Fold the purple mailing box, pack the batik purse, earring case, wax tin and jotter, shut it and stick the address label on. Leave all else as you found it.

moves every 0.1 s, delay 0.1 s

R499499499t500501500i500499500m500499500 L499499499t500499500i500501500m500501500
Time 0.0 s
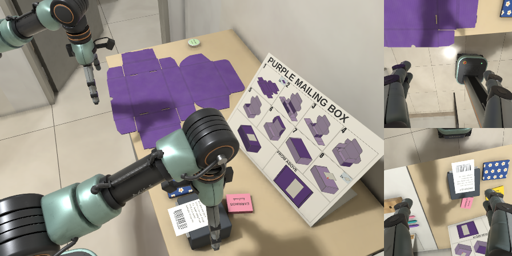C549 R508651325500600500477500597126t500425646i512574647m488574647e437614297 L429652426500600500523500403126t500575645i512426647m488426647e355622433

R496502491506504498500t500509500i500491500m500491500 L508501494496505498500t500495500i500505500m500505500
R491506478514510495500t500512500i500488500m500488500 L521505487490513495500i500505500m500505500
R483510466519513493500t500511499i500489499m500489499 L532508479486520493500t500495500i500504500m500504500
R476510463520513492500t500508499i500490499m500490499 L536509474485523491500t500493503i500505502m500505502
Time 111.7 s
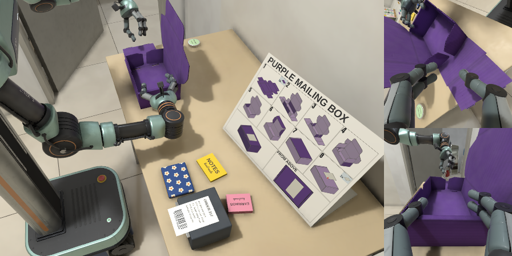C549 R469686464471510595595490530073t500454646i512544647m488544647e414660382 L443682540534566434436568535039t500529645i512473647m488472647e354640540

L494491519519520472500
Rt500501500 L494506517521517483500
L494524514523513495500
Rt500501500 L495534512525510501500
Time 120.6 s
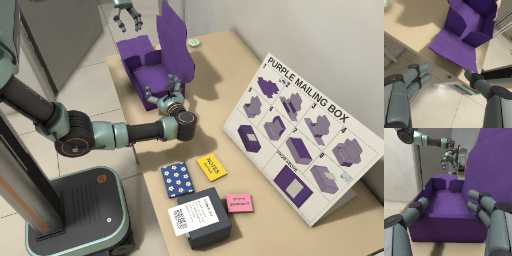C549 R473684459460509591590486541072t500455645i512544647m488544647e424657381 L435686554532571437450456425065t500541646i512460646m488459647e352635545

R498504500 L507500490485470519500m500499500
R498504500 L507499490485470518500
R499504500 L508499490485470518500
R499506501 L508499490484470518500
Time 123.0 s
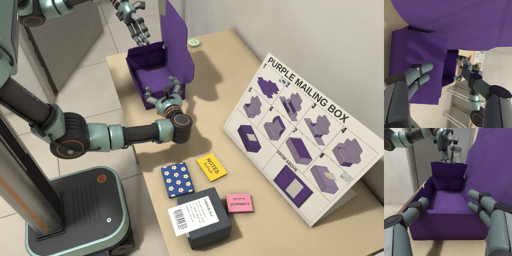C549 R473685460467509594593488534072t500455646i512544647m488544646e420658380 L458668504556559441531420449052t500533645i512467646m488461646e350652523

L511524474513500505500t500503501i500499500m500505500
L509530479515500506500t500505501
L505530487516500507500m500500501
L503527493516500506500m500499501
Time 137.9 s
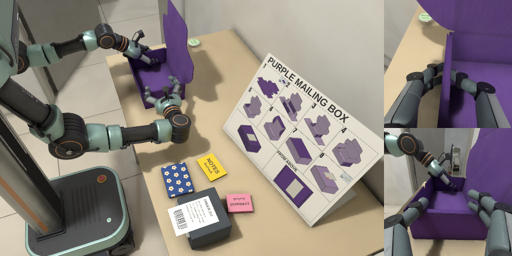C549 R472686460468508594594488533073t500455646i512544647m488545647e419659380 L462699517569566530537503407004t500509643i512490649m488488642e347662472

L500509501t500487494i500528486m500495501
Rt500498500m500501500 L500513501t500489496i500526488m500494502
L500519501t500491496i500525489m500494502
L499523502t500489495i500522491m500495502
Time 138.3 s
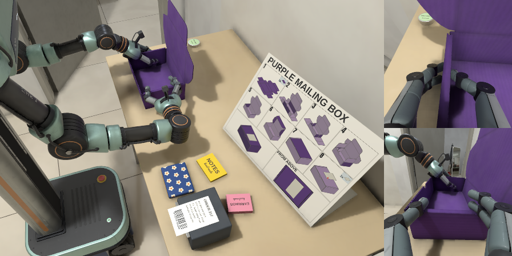C549 R472685460468508594594488533072t500455646i512544647m488545647e419658380 L462700517570565530537503407007t500510644i512490649m488482643e347662472

L499527503i500521491m500496501
Rm500500499 Lt500490496
Rt500496500m500499499 Li500520492m500498500
L499525502
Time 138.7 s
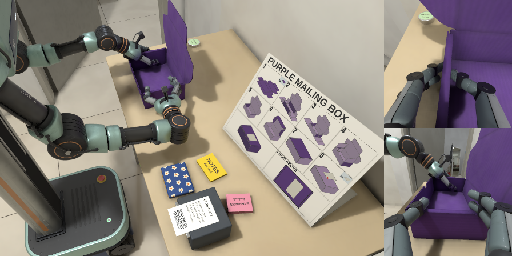C549 R472685460468508595594487532072t500456646i512544647m488546647e419658381 L462701517569566530538503407009t500510644i512490649m488478645e348662473

Lt500491496m500499500
Rt500495499m500499500
Li500519492m500499500
L499522501t500493497i500514494
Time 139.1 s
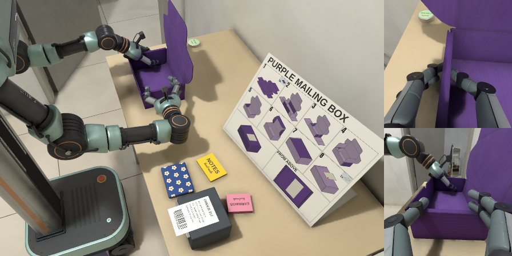C549 R472685460468508595594487532072t500455646i512544647m488545646e419658381 L462701517568567530538503408010t500511644i512490649m488477645e349662473

Rm500499500 L499512500499501499500t500497499i500505498
R501509499t500492499i500504500m500502500 L499499500497501498500t500501500i500499500
R501501498499498498500t500492500m500503500 L497479502492501496500t500502500i500498500m500498500
R501490496500497498500t500492500i500504500m500505500 L494458503487501496500t500500499i500500499m500499500
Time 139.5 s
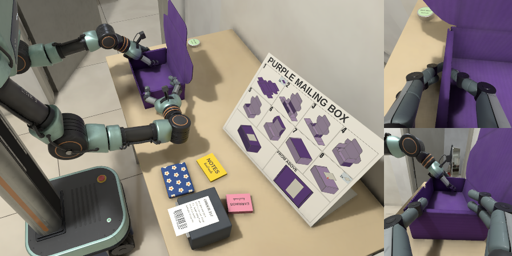C549 R472685461468508594594488533076t500452645i512546647m488544646e419659380 L461700517567569528538500407013t500513644i512488650m488476645e347663475

R500477496t500490500i500505500m500509500 L491445502485502500500t500500499i500499500m500498500
R496468497501499498500t500494500m500505500 L487445503488502505500t500506500i500492499m500493500
R480476492t500501500i500502500 L479458521501504509500t500519501i500482497m500484501
R466491487t500504500 L473477541516505511500t500527501i500472497m500476501
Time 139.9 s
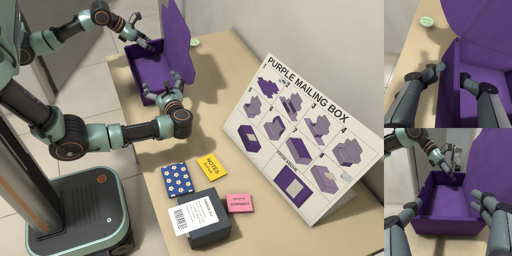C549 R470676458466510594593486535090t500444645i512551647m488551646e415660378 L456679521564576516536489407029t500521645i512481648m488468645e346662494

R472499489t500504500 L471490552523506511500i500476498m500480501
L472496555526506511500i500486499m500490500
L475500553526506511500t500504500i500495500m500499500
L479501548524506511500m500504500
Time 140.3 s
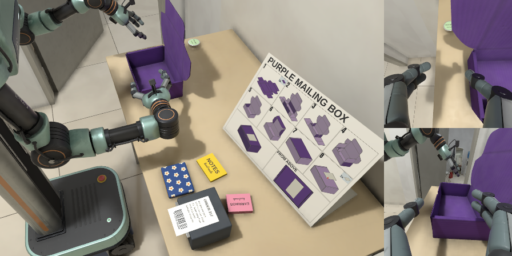C549 R463675456466509594593486535087t500447645i512551647m488551646e408662375 L446676541555576534528521406069t500541645i512459646m488451646e337654515

L486500530515504507500m500506500
L493499512507501503500m500507500
hold
hold
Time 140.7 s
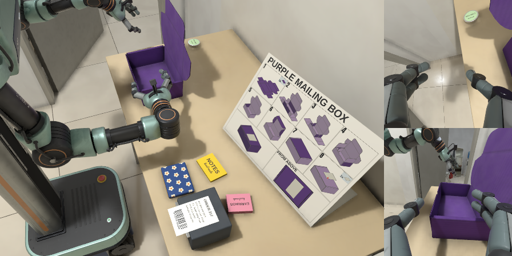C549 R463676456466509594593486535087t500447645i512551647m488551646e409662375 L441676552551573545521540411067t500542645i512459647m488457646e334651521

L500500498500500500500
hold
hold
R499500499
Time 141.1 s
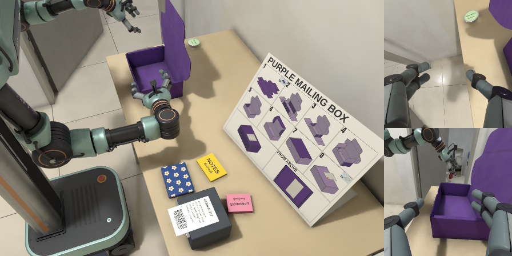C549 R464676456466509594593486535087t500447645i512551647m488551646e409662375 L442677552551573545521540411066t500542645i512459647m488459646e334651520

L499499499
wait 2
B498500503
B492499513
B483498529
B473496545
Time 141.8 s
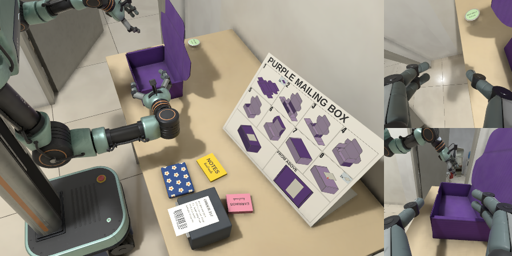C549 R460676459462509592591487539087t500447645i512551647m488551646e407662376 L435677553549574547524540412066t500542645i512459647m488459646e328651518

B465495558
R497498498 B459494568
B457493572
B455492577
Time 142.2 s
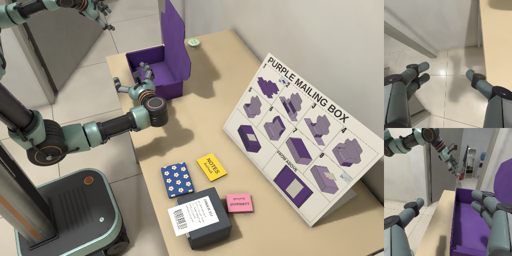C549 R440676467449509585584486552087t500447645i512551647m488551646e401662378 L400676557541573554538540417066t500542645i512459647m488459646e297651503

B456492575
B460494568
B465495559
B472496549
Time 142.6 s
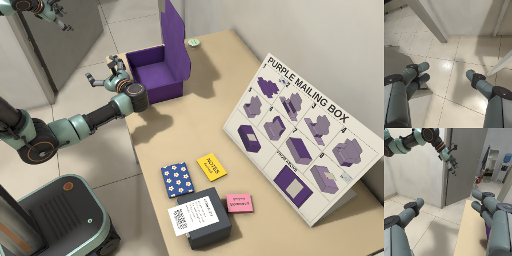C549 R414676474432509573572486568087t500447645i512551647m488551646e394662379 L356676553529573561554540426066t500542645i512459647m488459646e268651481

B480497535
B489499519
hold
hold
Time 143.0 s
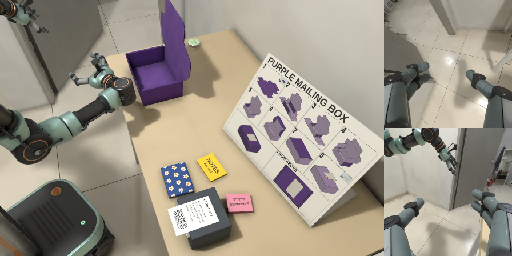C549 R403676475426509567566486574087t500447645i512551647m488551646e392662379 L338676549524573564560540431066t500542645i512459647m488459646e259651472

hold
hold
hold
hold
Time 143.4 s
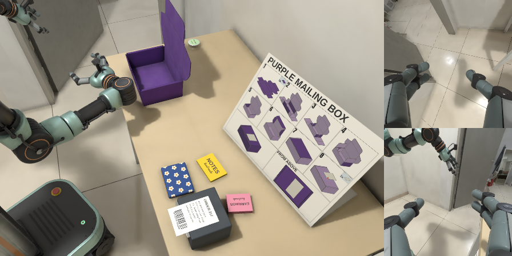C549 R403676476426509567566486574087t500447645i512551647m488551646e392662379 L339677550524573564560540431066t500542645i512459647m488459646e259651472

hold
hold
hold
hold
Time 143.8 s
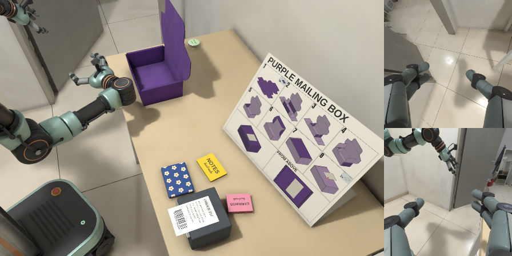C549 R403676475426509567566486574087t500447645i512551647m488551646e392662379 L339677550524573564560540431066t500542645i512459647m488459646e259651472

R517499480504499485500t500495500i500506500m500505500
R535499460508498471500t500491500i500510500m500510500
R545499448509496463500
R546498446509493463500m500505500
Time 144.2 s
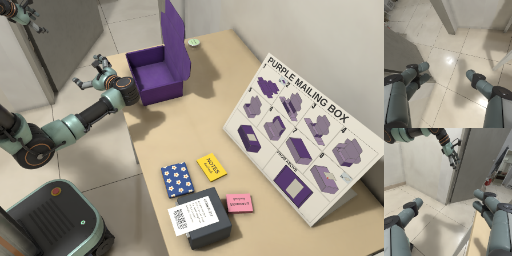C549 R412676465429524567558465574100t500441645i512558647m488558647e400661366 L339677550524573564560540431066t500542645i512459647m488459646e259651472

R544498447508490464500
R544499447508487464500
R542500448507484465500
R542499447505482466500
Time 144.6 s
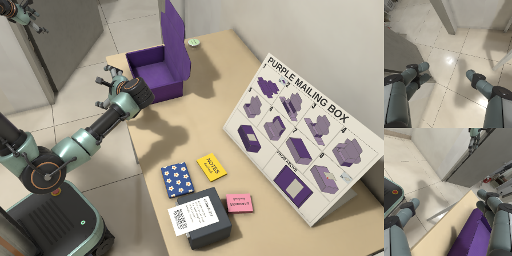C549 R431677443440551561519435574105t500438645i512560647m488561647e416652345 L339677550524573564560540431066t500542645i512459647m488459646e259651472

R542499446504480467500
R542499446503477468500
R541500448502475469500
R541500449501473471500
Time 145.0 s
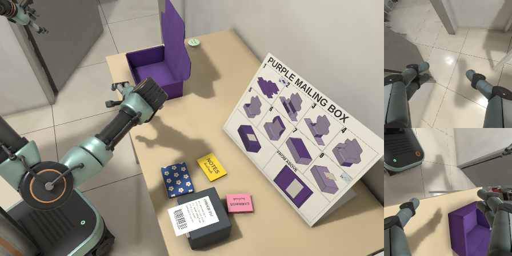C549 R449677421453574548466435568105t500438645i512560647m488561647e429634328 L339676550524573564560540431066t500542645i512459647m488459646e259651472

R541500449499470471500
R539500451498469473500
R539499453496467474500
R537500455495466476500
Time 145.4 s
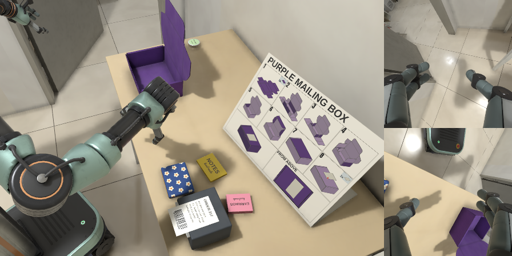C549 R466678400469590530420458543105t500438645i512560647m488561647e436615319 L339676550524573564560541431066t500542645i512459647m488459646e259651472

R537500457493464478500
R535500460492463480500
R534500464490462482500
R531503468489464484500
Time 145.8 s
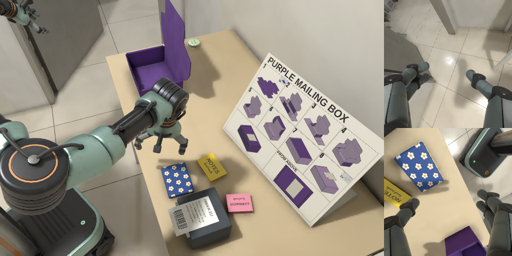C549 R484679381490599507401491492105t500438645i512560647m488561647e440604317 L339676550524573564560541431066t500542645i512459647m488459646e259651472

R520519480493476490500
R506536492497491496500
R498542499
R497535501
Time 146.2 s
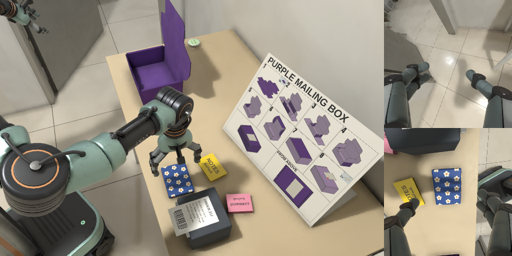C549 R489689375498600500404498471105t500438645i512560647m488561647e435619320 L339676550524573564560540431066t500542645i512459647m488459646e259651472

R498520501
hold
hold
hold
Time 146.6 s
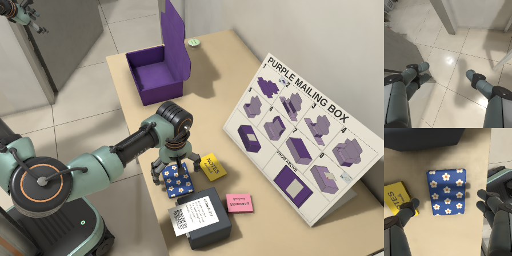C549 R489696375498600499404498472105t500438645i512560647m488561647e433624322 L339676550524573564560541431066t500542645i512459647m488459646e259651472

hold
hold
R498498501
hold
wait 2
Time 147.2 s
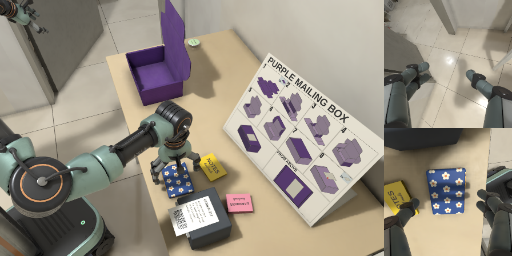C549 R489696376498600499404498472105t500438645i512560647m488561647e433624322 L339677550524573564560541431066t500542645i512459647m488459646e259651472

R500506500t500505500i500496500m500495500
R500512501
R500516501i500496500m500495500
R500515501t500503501i500499500m500499500
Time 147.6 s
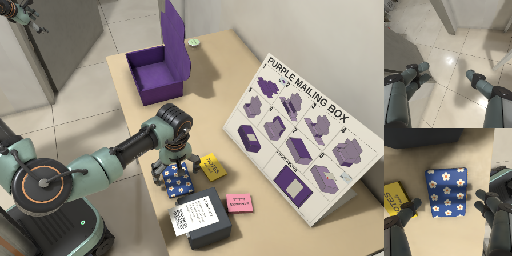C549 R489701376498600499404498472096t500443645i512556647m488556647e431628324 L339677550524573564560541431066t500542645i512459647m488459646e259651472

R500511501t500508501i500495501m500495501
R499506500t500499500i500499500m500498500
R499502499t500505500i500493500m500493500
Rt500497499i500501499m500502499
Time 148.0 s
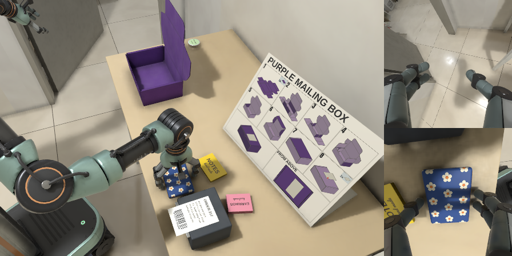C549 R489704376498600499404498472090t500446646i512553647m488552647e430631326 L339676550524573564560540431066t500542645i512459647m488459646e259651472

Rm500503500
Rt500503500i500496500m500495500
R499499500i500495500m500495500
Rt500505500i500495500
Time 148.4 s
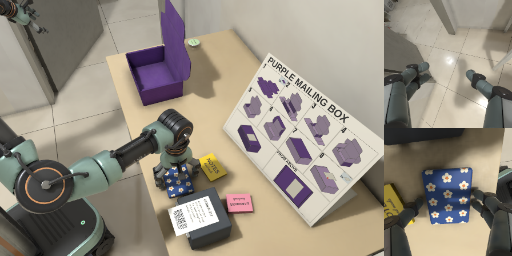C549 R489704376498600499404498472085t500448645i512550647m488549647e430631326 L339676550524573564560541431066t500542645i512459647m488459646e259651472

Rt500504500i500495500m500495500
Rt500502500i500495500m500495500
Rt500502500i500495500m500495500
Rt500498500i500495500m500499500
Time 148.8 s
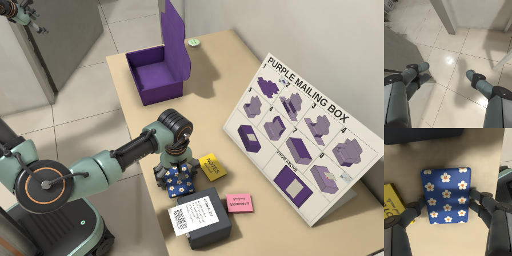C549 R489704376498600499404498472078t500450645i512545647m488545647e430631326 L339676550524573564560541431066t500542645i512459647m488459646e259651472

Rt500502500i500498500m500498500
Rt500511500i500493500m500492500
Rt500519499i500489499m500487499
Rt500519499i500487499m500486499
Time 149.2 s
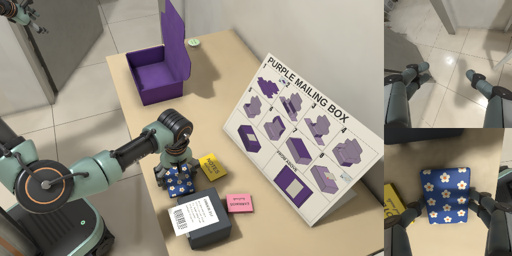C549 R489704376499600499404498472075t500452646i512544647m488544647e430631326 L339676550524573564560541431066t500542645i512459647m488459646e259651472

Rt500520498i500484498m500484498
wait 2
R499495500i500485499
R499490500
R499483499
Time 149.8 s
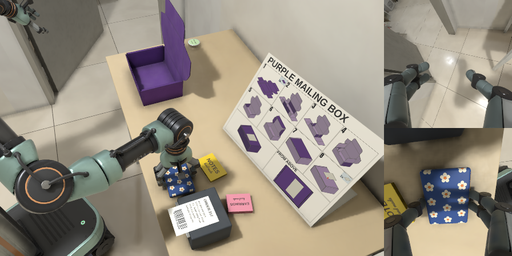C549 R489701376498600499404498472074t500452646i512544646m488544646e431630326 L339677550524573564560541431066t500542645i512459647m488459646e259651472

R499475499
R499464500
R499455500
R499456500
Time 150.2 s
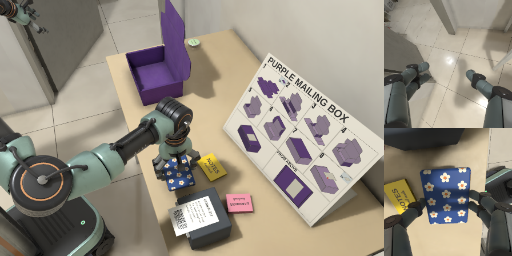C549 R489689376499600499404499472074t500452646i512544646m488544646e435618320 L339676550524573564560541431066t500542645i512459647m488459646e259651472

R499461500
R499477499
R499490499
hold
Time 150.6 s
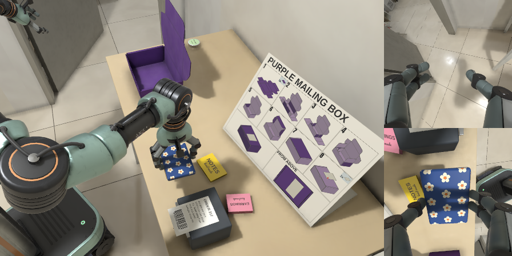C549 R489679376499600499404498472074t500452646i512544646m488544646e439605317 L339677550524573564560541431066t500542645i512459647m488459646e259651472

hold
R504498506502518499500
R508498513503536497500
R509498518503545497500
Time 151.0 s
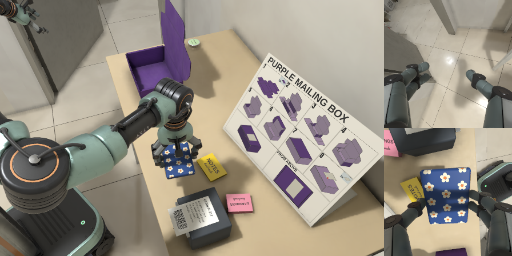C549 R491679379500600502400500496074t500452646i512544646m488544646e439610319 L339676550524573564560541431066t500542645i512459647m488459646e259651472

R507499521503544498500
R504499526503544500500
R501499529503544501500
R498498534503543501500
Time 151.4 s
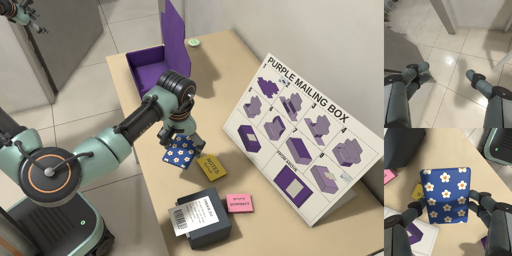C549 R494679389503600505417500555074t500452646i512544646m488544646e437625329 L339676550524573564560541431066t500542645i512459647m488459646e259651472

R495498537502543502500
R493498542502543502500
R491498544501541503500
R488498549501541503500
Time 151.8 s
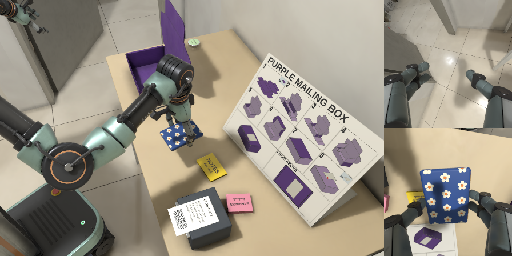C549 R492678406502600506463496593074t500452646i512544646m488544646e436638348 L339676550524573564560541431066t500542645i512459647m488459646e259651472

R485498551501539503500
R483498554501538503500
R480498556500538503500
R478498557500537503500
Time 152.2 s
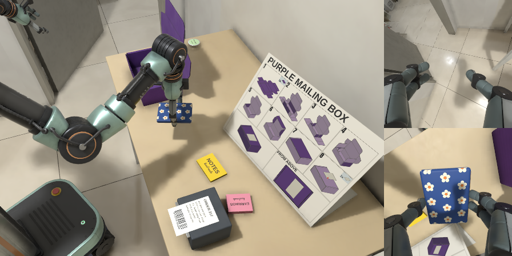C549 R485678428500600505518495598074t500452646i512544646m488544646e431646373 L339677550524573564560541431066t500542645i512459647m488459646e259651472

R476498558499536503500
R473498560499536503500
R470498560499535502500
R467499560498534500500
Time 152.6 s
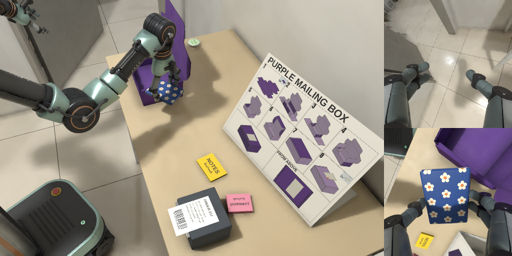C549 R475678453499600504563498577074t500452646i512544646m488544646e423645397 L339677550524573564560541431066t500542645i512459647m488459646e259651472

R465498560498533500500
R464498557498532499500
R465498551499530498500
R476499531500519498500
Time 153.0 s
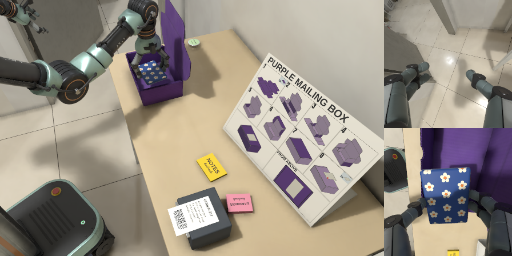C549 R461678477501600500591499541074t500452646i512544646m488544646e411639417 L339677550524573564560540431066t500542645i512459647m488459646e259651472

R490498511
hold
hold
R501500498
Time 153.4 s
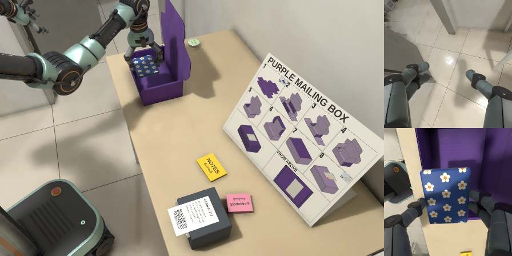C549 R458677480502600501594498535074t500452646i512544646m488544646e409638419 L339677550524573564560540431066t500542645i512459647m488459646e259651472

R500500499500500500500
R505508501
R515524504
R520540504
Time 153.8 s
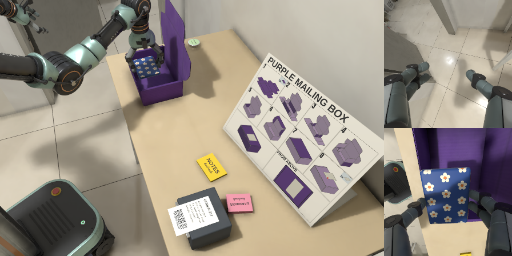C549 R461682481502600500594498535074t500452646i512544646m488544646e411637419 L339677550524573564560540431066t500542645i512459647m488459646e259651472

R517548503
R509547502
R503535500
R500521499
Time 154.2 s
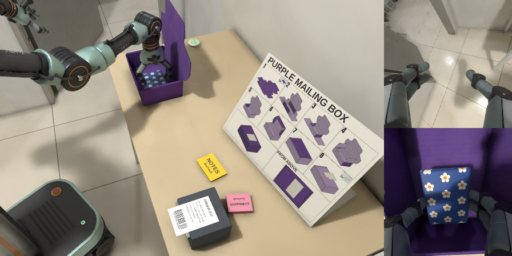C549 R466700482501600500594499535074t500452646i512544646m488544646e416634419 L339677550524573564560540431066t500542645i512459647m488459646e259651472

hold
R500501499t500510500i500492500m500492500
Rt500501500i500500501m500500501
Rt500498500i500501500m500501500
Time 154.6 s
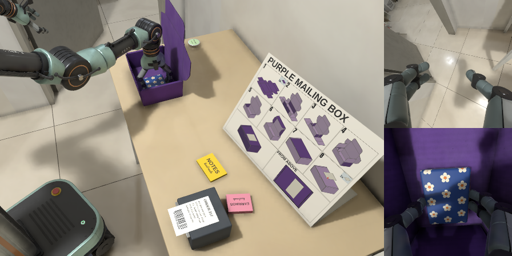C549 R466703482502600500594498535077t500451646i512545647m488545647e416634419 L339677550524573564560540431066t500542645i512459647m488459646e258651472

Rt500497500i500502500m500502500
R499499498t500497500i500503500m500503500
Rt500493500i500508500m500508500
Rt500495500
Rt500498500
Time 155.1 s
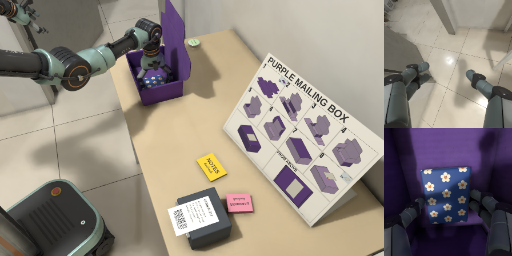C549 R466703482502600501594498535088t500446646i512551647m488551647e416634419 L339677550524573564560540431066t500542645i512459647m488459646e259651472

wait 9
R500499498
hold
hold
hold
R500487499
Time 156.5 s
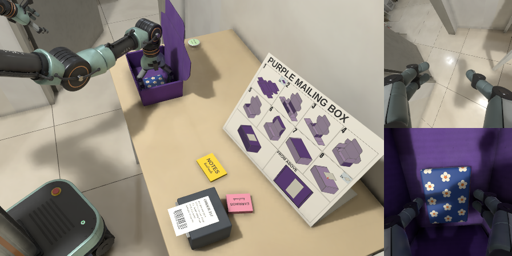C549 R466703482502600501594498535091t500445646i512554647m488553647e416634419 L339677550524573564560540431066t500542645i512459647m488459646e259651472

R499474499
R496461498
R491453495
R484450493
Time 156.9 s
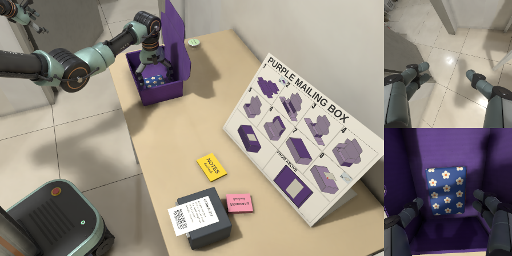C549 R464689481502600501594498535091t500445646i512554647m488554647e414636418 L339677550524573564560540431066t500542645i512459647m488459646e259651472

R483452488t500505500i500497500m500497500
R499470474499495500500i500496500m500496500
R522489459498489499500t500503500i500501500m500500499
R535500447498486499500t500509500i500495500m500495500
